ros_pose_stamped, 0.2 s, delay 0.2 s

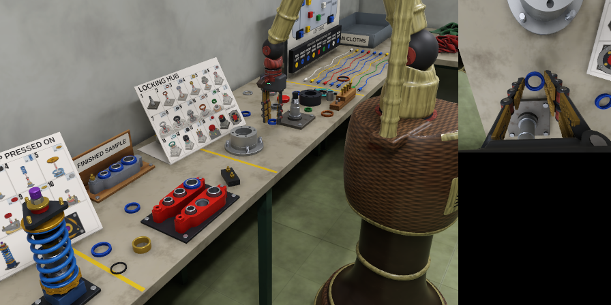R 537 83 62, -1 1 -100, 97 25 0, 40. Base. Camera -621 1229 799, 69 -54 -48, -64 -77 -5
pose: {position: {x: 0.5373, y: 0.0834, z: 0.0624}, orientation: {x: -0.613, y: -0.790, z: -0.003, w: 0.006}}
gripper: {position: 0.0400}
base: {forward: 0.0000, left: 0.0000, turn_left: 0.000}

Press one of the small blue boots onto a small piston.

pose: {position: {x: 0.5291, y: 0.0900, z: 0.0889}, orientation: {x: -0.613, y: -0.790, z: -0.003, w: 0.006}}
gripper: {position: 0.0335}
